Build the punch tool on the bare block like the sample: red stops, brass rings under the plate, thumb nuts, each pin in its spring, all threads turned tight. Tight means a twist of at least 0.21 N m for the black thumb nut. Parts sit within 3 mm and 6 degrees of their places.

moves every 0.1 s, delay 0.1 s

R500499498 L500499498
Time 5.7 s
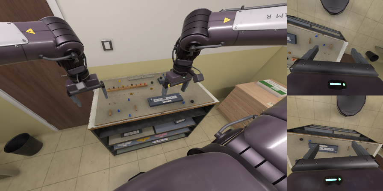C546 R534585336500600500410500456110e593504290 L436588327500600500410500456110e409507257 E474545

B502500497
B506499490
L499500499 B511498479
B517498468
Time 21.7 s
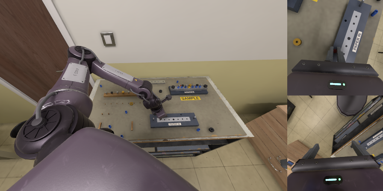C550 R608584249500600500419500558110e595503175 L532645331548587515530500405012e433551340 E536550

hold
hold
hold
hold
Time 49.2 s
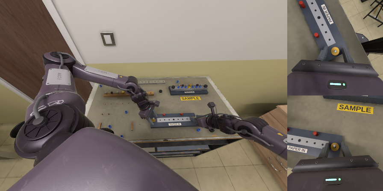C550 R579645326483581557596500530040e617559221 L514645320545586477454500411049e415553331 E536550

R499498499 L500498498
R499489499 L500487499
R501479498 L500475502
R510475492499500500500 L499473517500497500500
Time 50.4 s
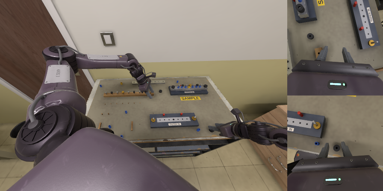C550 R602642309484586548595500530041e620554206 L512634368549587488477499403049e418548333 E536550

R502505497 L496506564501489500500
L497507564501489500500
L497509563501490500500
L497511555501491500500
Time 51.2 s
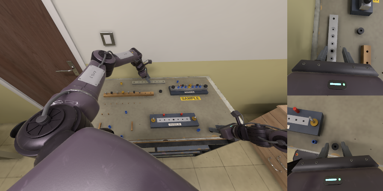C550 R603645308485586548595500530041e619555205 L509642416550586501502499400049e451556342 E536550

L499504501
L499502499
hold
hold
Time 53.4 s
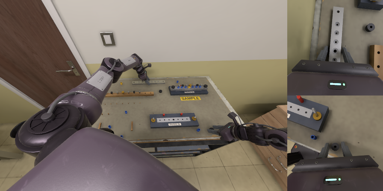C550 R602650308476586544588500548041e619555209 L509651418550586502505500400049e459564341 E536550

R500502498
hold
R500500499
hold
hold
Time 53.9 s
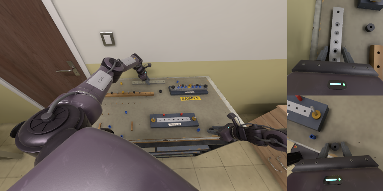C550 R602651308476586544588500548041e619555209 L509651418550586502505500400049e459564341 E536550

L499499496500500500460
L499499496500500500460
L499498497500500500460
hold
hold
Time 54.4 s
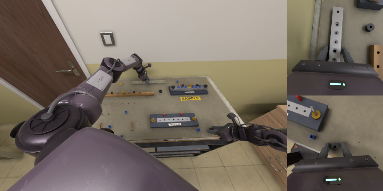C550 R602651308476586544588500548041e619555209 L509651417550586502504500400048e459564341 E536550

L500499497500500500490
L500497497500500500490
L500488497500500500490
L500476495
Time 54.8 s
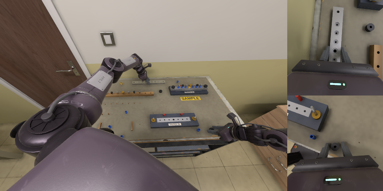C550 R602651308476586544588500548041e619555209 L509651418550586502504500400036e459564341 E536550

L503464486
L508458472
L514462457
L519471447
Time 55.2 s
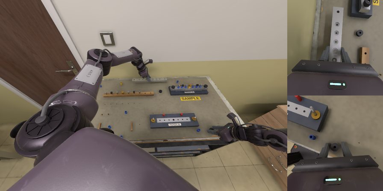C550 R602651308476587544588500548041e619555208 L511638412550587502505500400036e446553341 E536550

L523480442
R500500499 L524486441
L524490441
L524492440
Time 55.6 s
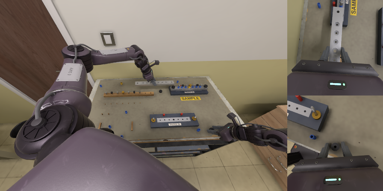C550 R602651308476586544588500548041e619555209 L520629388550587503505500400036e430550338 E536550

L523495439
L522497440
L522498441
L523500441
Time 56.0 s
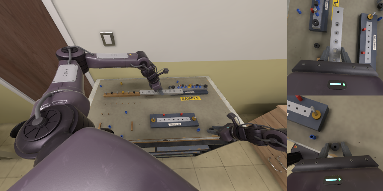C550 R602651308476586544588500548041e619555209 L531627362550587502505500400036e426551337 E536550

L523502441
L522504442
L519505448
L516506456e526502506
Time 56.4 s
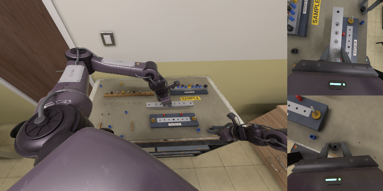C550 R602651308476586544588500548041e619555210 L541629337550587502505500400036e433553339 E536550

L511508468
L506509481
L501508491
L499505498
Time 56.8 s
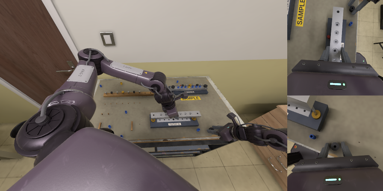C550 R602651308476586544588500547041e619555210 L547633322550587502505500400036e442554341 E536550

hold
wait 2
L499498499
hold
L499499501
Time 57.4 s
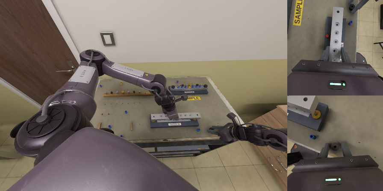C550 R602651308476586544588500548041e619555210 L547635322550587502504499400036e443555341 E536550

hold
hold
hold
L499500499
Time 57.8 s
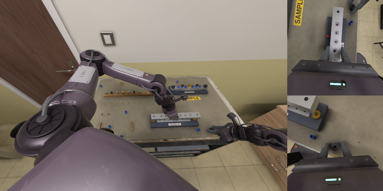C550 R602651308476586544588500547041e619555210 L547635322550587502504499400036e443555341 E536550

L499502499
L499504499
L498505500
hold
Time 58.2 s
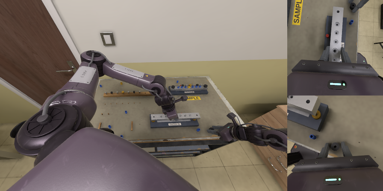C550 R602651308476586544588500547041e619555210 L547636322550586502504499400036e443556341 E536550

hold
hold
hold
L499501499
L499504499
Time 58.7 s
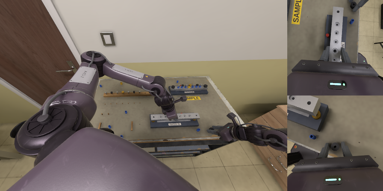C550 R602651308476586544588500548041e619555210 L547637323550587502504500400036e443557341 E536550

L499505499
L499504499
hold
hold
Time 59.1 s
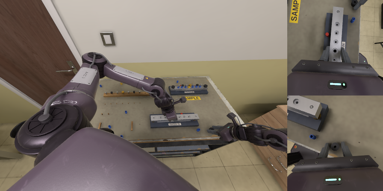C550 R602651308476586544588500547041e619555210 L547640322550587502504500400036e443558341 E536550

hold
L499502499
L499506499
L499506499
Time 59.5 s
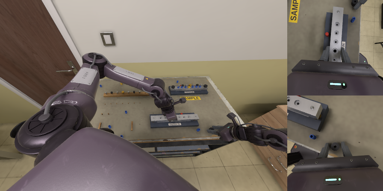C550 R602651308476586544588500548041e619555210 L547641322550587502504500400036e443558341 E536550

L499504499
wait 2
L499500500500500500510
L499501500500500500509
hold
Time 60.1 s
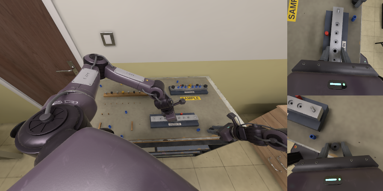C550 R602651308476586544588500547041e619555210 L547643323550586502504500400036e444559341 E536550

hold
L499500499
L499499499
L499497499
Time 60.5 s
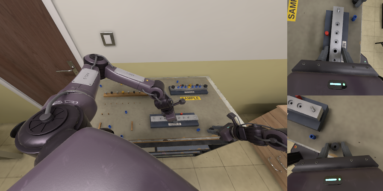C550 R602651308476586544588500547041e619555210 L547644323550587502504499400045e444560341 E536550

L498488501501499500500
L497479507501498500500
L494481524500492500500
L491489543500485500500
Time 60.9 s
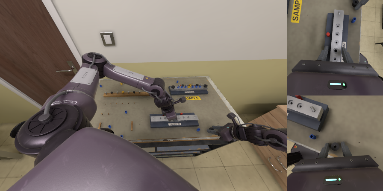C550 R602651308476586544588500548041e619555210 L547639324550586503506500400045e442557341 E536550

L488496556500482500500
L486499561500480500500
L486501561500479500500e497498499
L486502561500479500500e501499500
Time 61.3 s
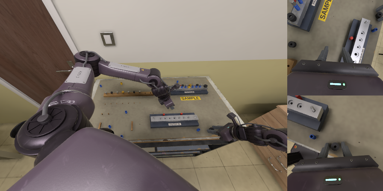C550 R602651308476586544588500547041e619555210 L542636347547587516532500405045e437556340 E536550

L487504561500480500500e505501501
L487507559500480500500e510502502
L488509552501482500500
L490509543501485500500
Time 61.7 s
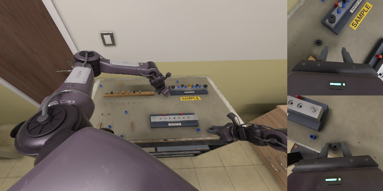C550 R602651308476586544588500548041e619555210 L537639374540587529560499420045e438556340 E536550

L493509530501489500500
L495509519501493500500
L497507509
L498504503500499500500
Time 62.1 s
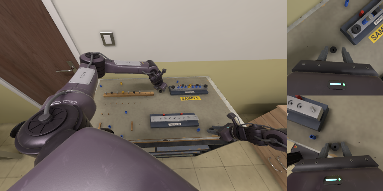C550 R602651308476586544588500547041e619555209 L533643389534587536573500432045e441558341 E536550

L499502499
hold
hold
L499499499
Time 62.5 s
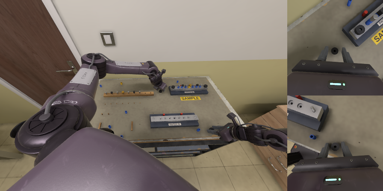C550 R602651308476586544588500547041e619555209 L533644390534587537574500432045e442559341 E536550

L499500499500501500496
L499505499500504500500
L500510499500508500500
L500511500
L500509499
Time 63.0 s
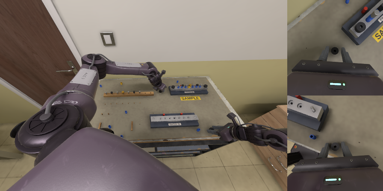C550 R602651308476586544588500547041e619555210 L533647390536587534569500428041e442560341 E536550

L499506499
L499504499
hold
hold
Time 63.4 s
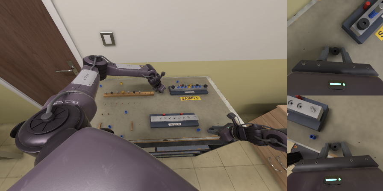C550 R602651308476586544588500548041e619555209 L533651390536587534568500427041e443561341 E536550

hold
R500499499500500500460 L500499499500501500460
hold
hold
hold
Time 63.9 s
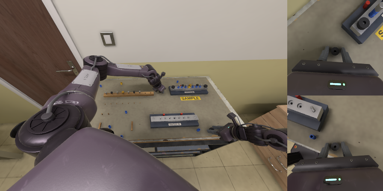C550 R602651308476586544588500548041e619555209 L533651390537587533568500426041e443561341 E536550

hold
hold
hold
hold
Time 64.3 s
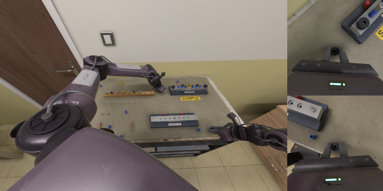C550 R602651308476586544588500548026e619555209 L533651390537587533568500426027e443561341 E536550

R499494499 L499493499
R499483499 L499482499
R495472502500501500500 L496473491501497500500
R485466509500503500500 L492469477500494500500
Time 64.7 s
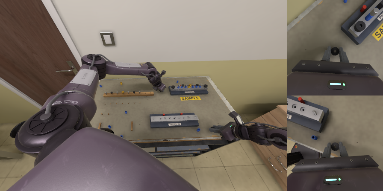C550 R602646308476586544588500547025e619554208 L533646390537587534568500427027e442560340 E536550

R474467517500506500500 L488471464500491500500
R465473525500508500500 L485478454500488500500
R462482528500508500500 L483485448500487500500e492494498
R465490527500508500500e493498533 L483489446499486501500e500495501
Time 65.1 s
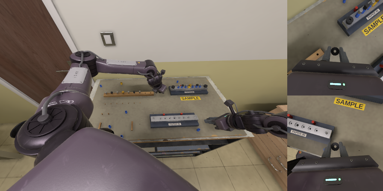C550 R590633317480586546592500539025e619550213 L528634373531586540578500438027e434556340 E536550

R472498521500507500500 L483491445499486501500e508498501
R482504512501504500500 L484493444500486501500e518496505
R490507505501502500500 L484496442500486501500e531487508
R497504501 L484496441500485501500e545474507
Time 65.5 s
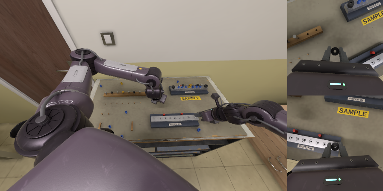C550 R580633325485586548595500531025e616550224 L521631349523587545590499456027e436553340 E536550

R500503498e499502504 L484499446500486501500e554468504
R501502498 L486502452499488501500e560463497
L487505464500490501500e554467492
L491506477500493501500e540477491
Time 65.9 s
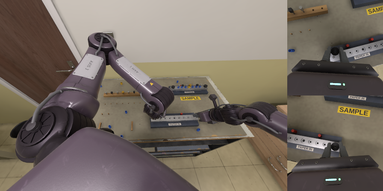C550 R579635326485586548595500530025e616552226 L514631327514587548596499474027e457541341 E536550

L494509487e526489492
L497507495500499500500e514494495
Le504496498
L499501499
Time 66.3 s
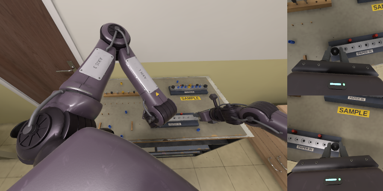C550 R579634326485586548595500530025e616551225 L512634323511587549598500478027e471533338 E536550

hold
hold
hold
R499501499 L499501500
R499503499 L499504501e503498498
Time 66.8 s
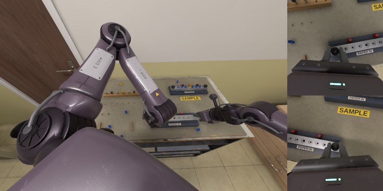C550 R579634326485586548595500530025e616551225 L512634322511587548598500478027e471533338 E536550

R499505499 L499505500e506495497
R499506499 L500505499e506496497
R499505499 L499504499
R499503499 L499503499
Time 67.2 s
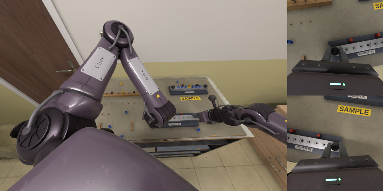C550 R579637326485586548595500530025e615552226 L512637323511587549598500478027e473531337 E536550

R499501499 L499502499
R499502499 L499502499
hold
L500500499
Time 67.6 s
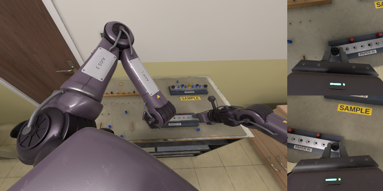C550 R579638326485586548595500530025e616553226 L513638323511587548598500478027e474532337 E536550

hold
hold
R500500499500500500513 L499499499500500500512
hold
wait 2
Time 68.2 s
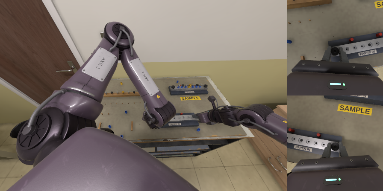C550 R579638326484586548595500530025e616553226 L512638323511587548598500478027e474533337 E536550

hold
hold
R498498500499500499500 L499499499500499500500
R498498500495500498500 L499499499497493501500e503493497
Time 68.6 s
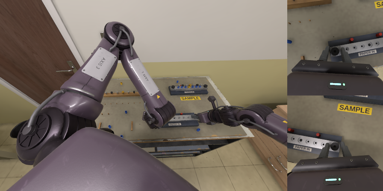C550 R579638325484586548595500530038e615553226 L512638323511587548598500478039e474532337 E536550

R499499500490500497500 L498499499494485501500e503488496
R499501499484500495500 L498500499490478500500
R500501498479500493500 L498500499487472499500
R499500497478500493500 L497501499486467498500e482505506
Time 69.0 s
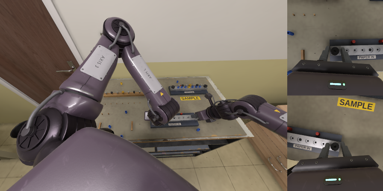C550 R579639326489593534595500530038e611550236 L512638323501591542600500499039e473530337 E536550

R499500496481500494500 L497501498485465496500
R500500495485500495500 L499500495486464494500
R500499497490500496500 L500500494487464492500
R499499498494500498500 L501501495488464490500e464513506
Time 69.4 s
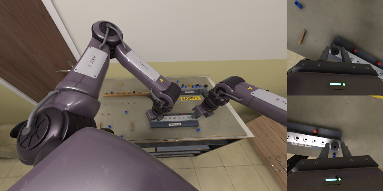C550 R580639324498600506595500530038e600546251 L512638321490598517586500550039e463533339 E536550

R500500498497500499500 L501501498490465490500e466510503
R500500498 L500500499495468493500
L500500498498472498500
R501499498500500500500 L501499498500478500500
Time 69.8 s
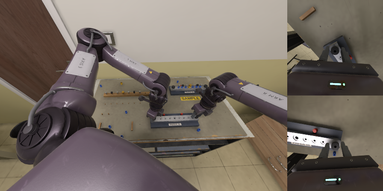C550 R580639324500600500595500530038e597546255 L512639321500600500548500588039e449537340 E536550

L501499499500485500500
L500500499500492500500
L499499499500496500500
hold
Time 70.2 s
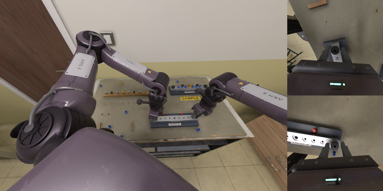C550 R580639324500600500595500530038e596546256 L512639321500600500525500597039e448539341 E536550

L500499498
L501500498501500500500
hold
L500499499
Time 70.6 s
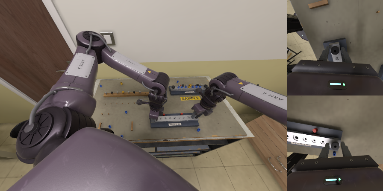C550 R580639324500600500595500530038e596546255 L512639321500600500523500597039e448539341 E536550

R500500498500500500477 L499499499500500500477
hold
L500499499
hold
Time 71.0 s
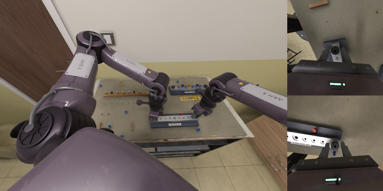C550 R580639324500600500595500530038e596546255 L512639321500600500523500597039e448539341 E536550

hold
hold
hold
hold
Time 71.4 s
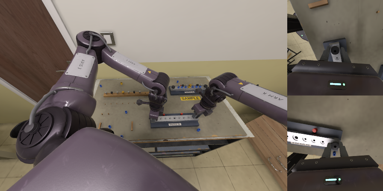C550 R580639324500600500595500530025e596546255 L512639321500600500523500597028e448539341 E536550

R500499499500504500500 L500499499500503500500
R500499499500523500500e496497503 L500499499500522500500
R500499499500544500500e497496503 L500499499500542500500e504493499
R500499499500552500500e497501503 L500499499500551500500
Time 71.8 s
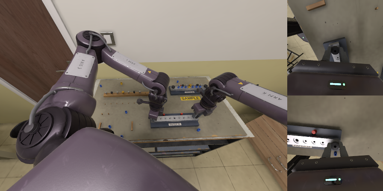C550 R580639324500600500599500515025e596545256 L512639321500600500537500593027e448538341 E536550

R499499499500553500500e498500502 L500499499500552500500
R499499499500554500500 L500499499500552500500
R499499499500554500500e498502502 L500499498500553500500e507491498
R499499499500554500500e498499502 L500499498500553500500
